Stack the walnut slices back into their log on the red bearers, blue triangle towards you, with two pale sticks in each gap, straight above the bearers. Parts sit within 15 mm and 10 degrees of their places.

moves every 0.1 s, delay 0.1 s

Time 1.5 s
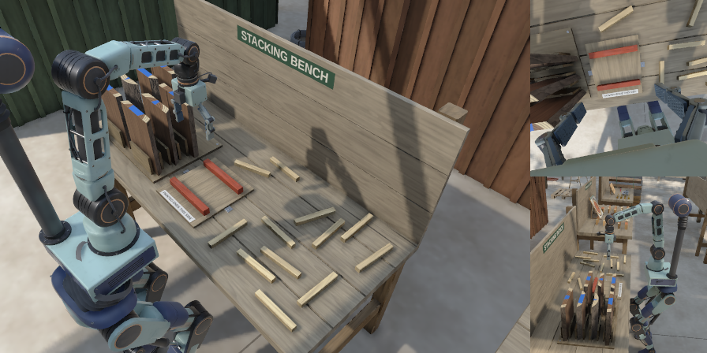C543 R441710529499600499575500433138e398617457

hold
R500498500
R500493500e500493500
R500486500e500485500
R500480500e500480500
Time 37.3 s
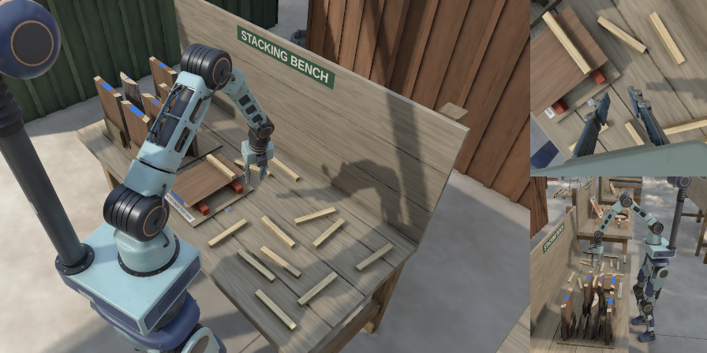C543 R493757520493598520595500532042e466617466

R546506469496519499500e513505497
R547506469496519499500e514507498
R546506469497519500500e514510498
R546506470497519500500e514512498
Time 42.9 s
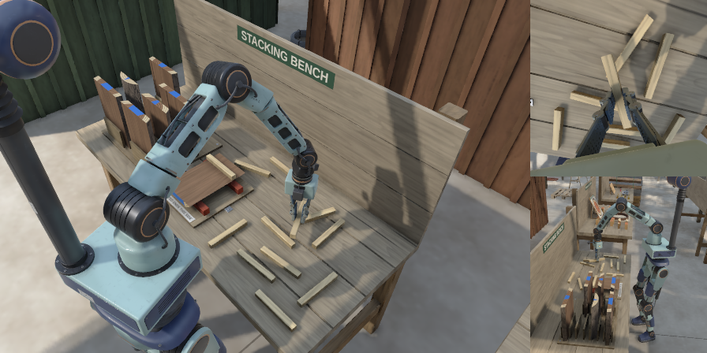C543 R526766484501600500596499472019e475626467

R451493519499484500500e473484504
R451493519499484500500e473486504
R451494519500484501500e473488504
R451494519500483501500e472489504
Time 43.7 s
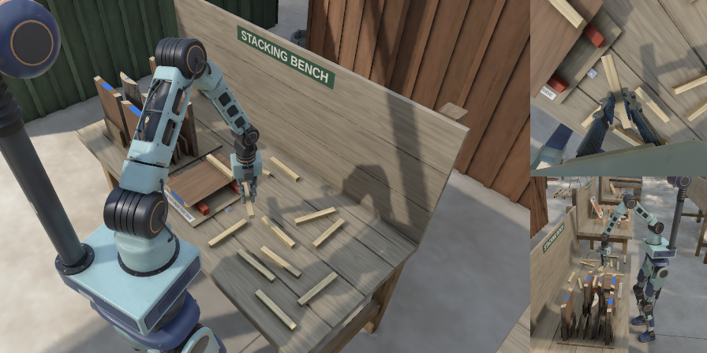C543 R482761501501600500597499522019e449614471

R450497518500485501500
R449498519500486501500
R450499519500487500500
R450500519500486500500
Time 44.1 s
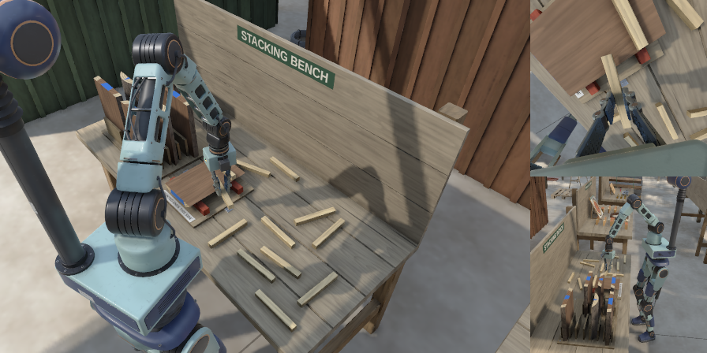C543 R460759509500600500590500544019e437613473

R450501519500487500500
R452503517500488501500
R455505517501489501500
R467509512501493500500
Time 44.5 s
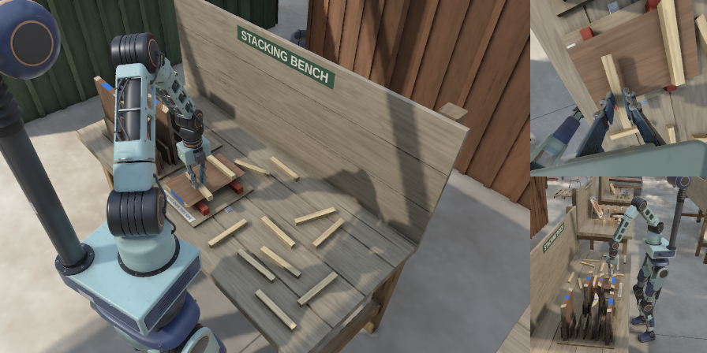C543 R439760517500600499579500561019e424615475

R480513507500496500500e486511507
R492513503
R499511501
R501507500
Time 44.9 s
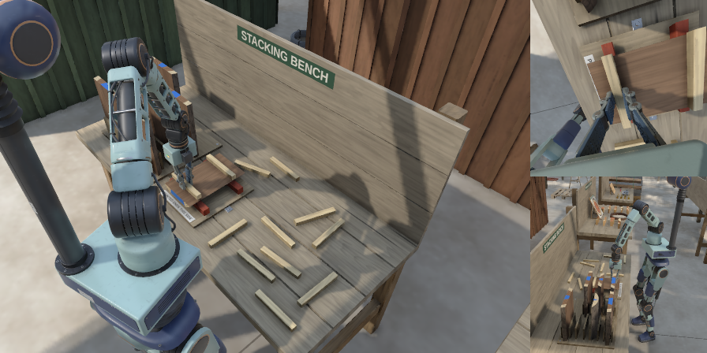C543 R429765521500600499574500567019e418619477

hold
hold
R500503500500500500525
hold
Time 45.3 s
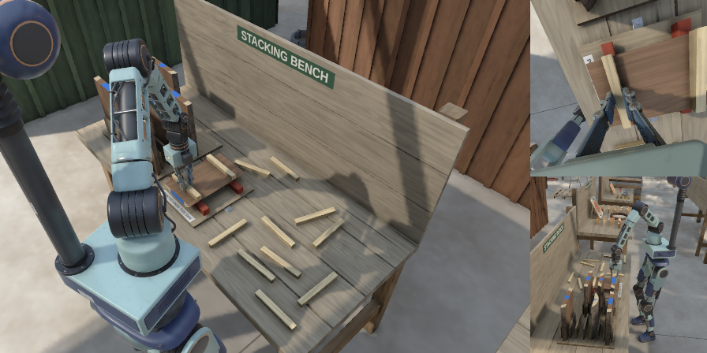C543 R429766521500600500574500567019e418620478

hold
R501500500
hold
hold
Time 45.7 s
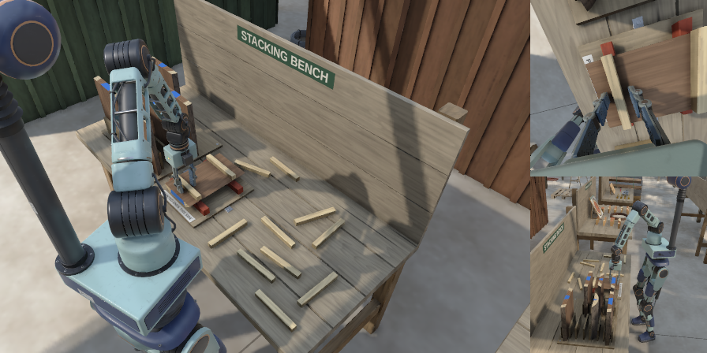C543 R429766521500600500574500567044e418620478

R500493500
R500481500
R500471498500496500500
R500464495500489500500
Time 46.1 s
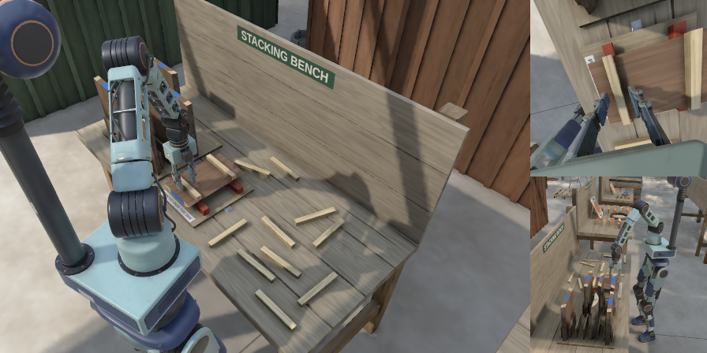C543 R429761521500600500574500568044e418618476

R500462494500485500500
R500462493500483500500
R499465493500482499500
R499467493499482499500e501480477
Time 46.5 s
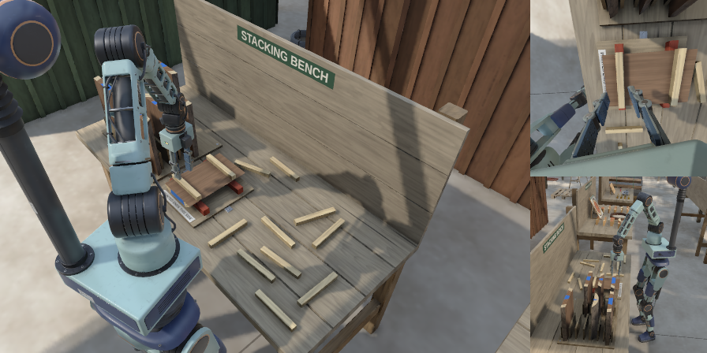C543 R429744518500600501556500583044e420606466

R499468493499482500500e502482478
R500468494499482500500
R500467494499482500500
R499467494500483500500
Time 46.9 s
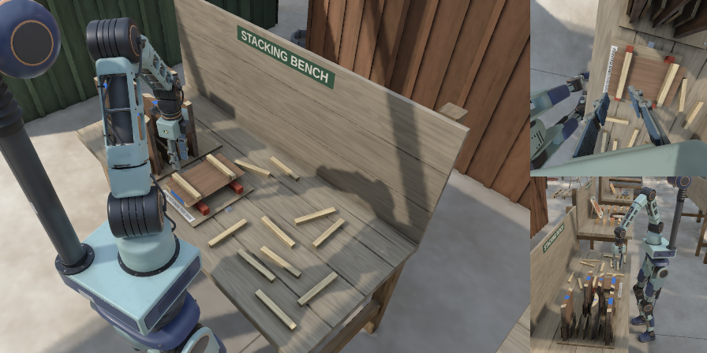C543 R428730515500600500531500595044e421598456

R499466493500483500500
R499464493499482500500
R500465494499484500500
R500469494500487500500
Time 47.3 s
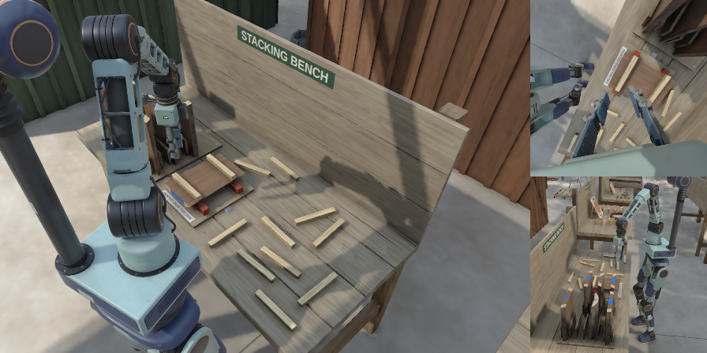C543 R428714512500600500504500600044e424591444

R499478495500491500500
R500491498
R500499501
hold
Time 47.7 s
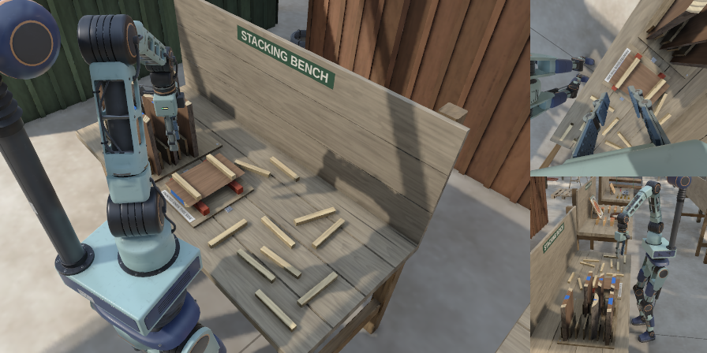C543 R428707511500600500494500600044e426588437

hold
hold
B499502499
B499504497
B498506495
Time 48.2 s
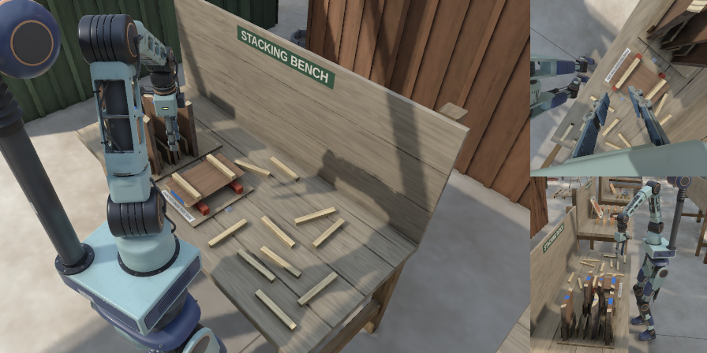C543 R428707511500600500494500600044e426588438

B497508493
B496511492
B496513491
B496515489
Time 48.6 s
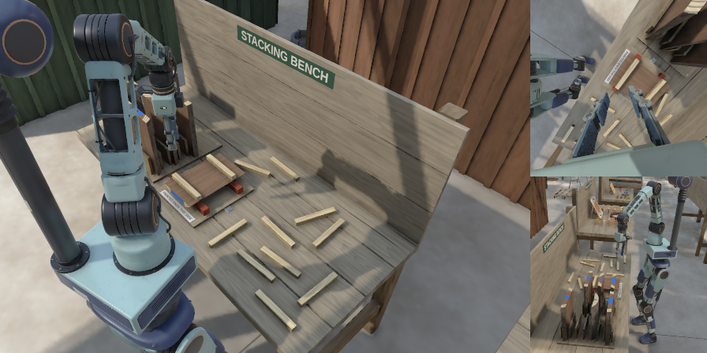C543 R426707512500600500496500600044e423588438

B495516487
B494518486
B494520485
B493522484
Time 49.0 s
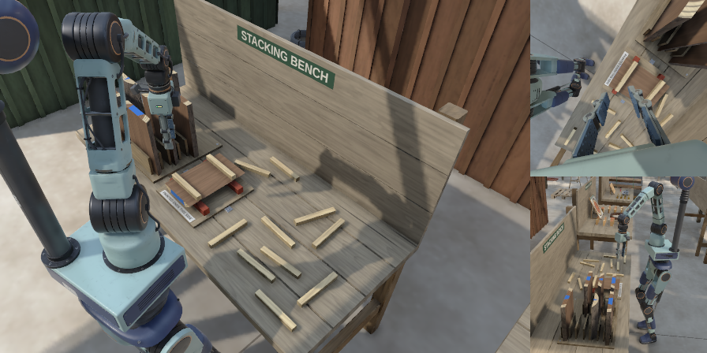C543 R423707513500600500500500600044e417588440

B493523482
B492525481
B492527479
B491529478
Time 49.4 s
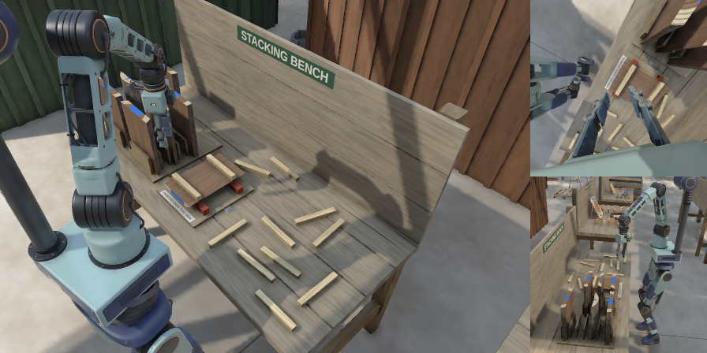C543 R419707516500600500505500600044e409588443

B491530477
B490531476
B490532475
B490534474
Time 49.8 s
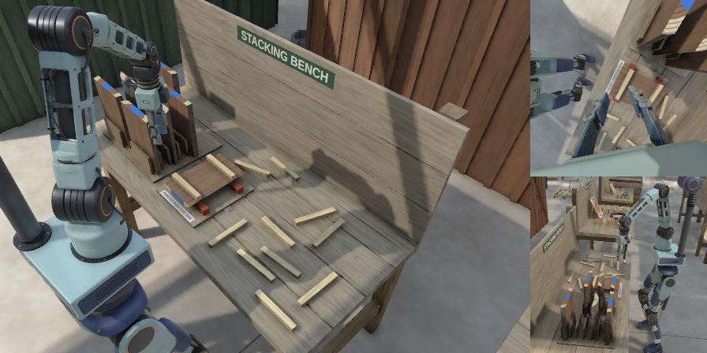C543 R414707519500600500512500599044e399588448

B490535474
B489536473
B489536472
B489537471
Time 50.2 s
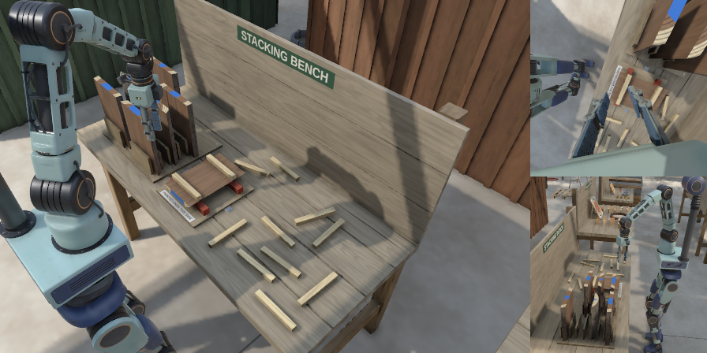C543 R408707524500600500520500598044e387588454

B488539471
B488540470
B488540470
B488540469
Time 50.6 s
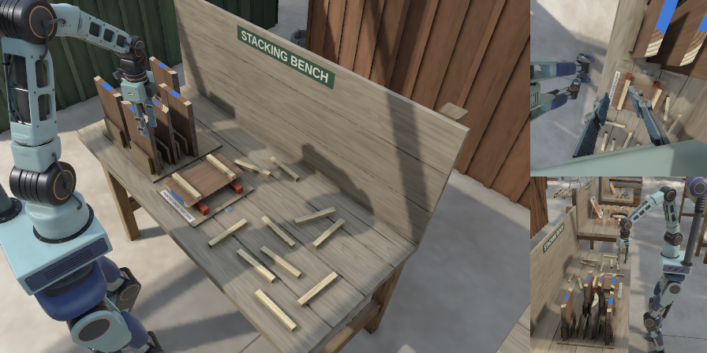C543 R402707530500600500529500596044e375588462

B488540469
B488540470
B488540470
B488540469
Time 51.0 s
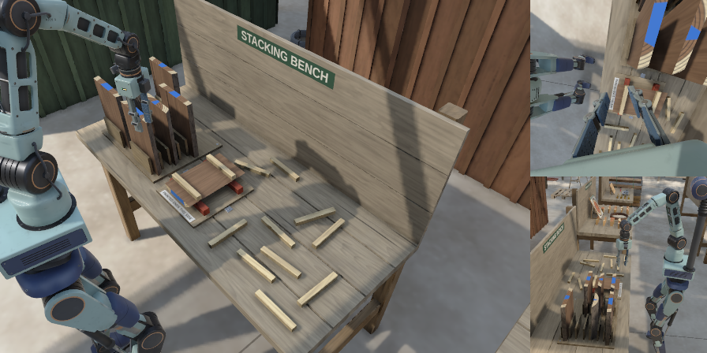C543 R397707536500600500538500593044e363588471

B488540469
B488540470
B488539470
B488538471
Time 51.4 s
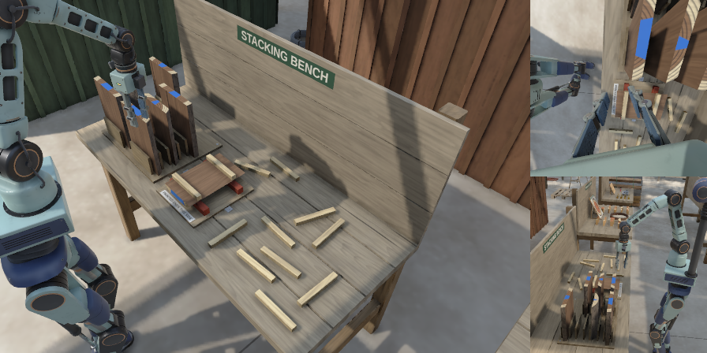C543 R392707543500600500547500588044e352588481

B489538471
B489538471
B489537472
B489536473
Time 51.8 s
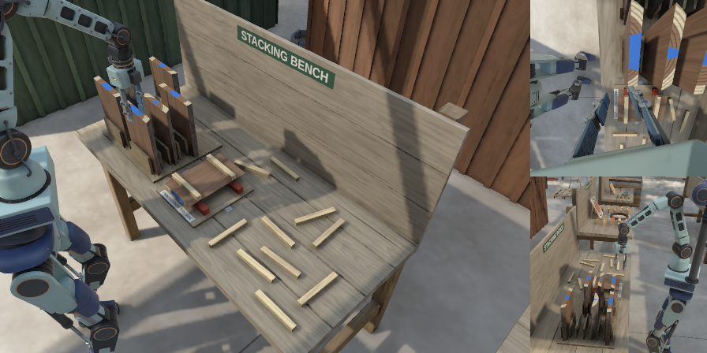C543 R388707550500600500554500584044e343588492

B489535474
B490534474
B490533475
B490531476
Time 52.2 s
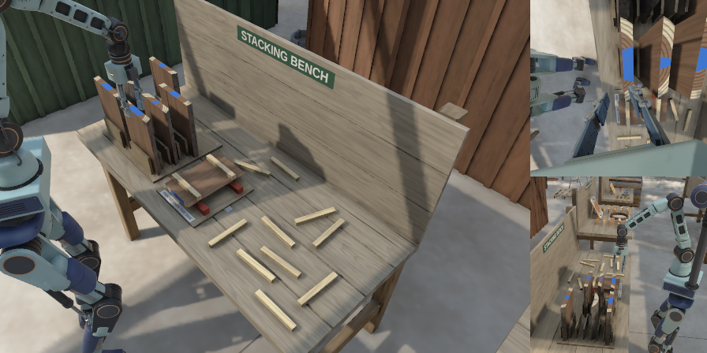C543 R385707556500600500561500579044e335588502

B491529478
B492528478
B492527479
B492524482
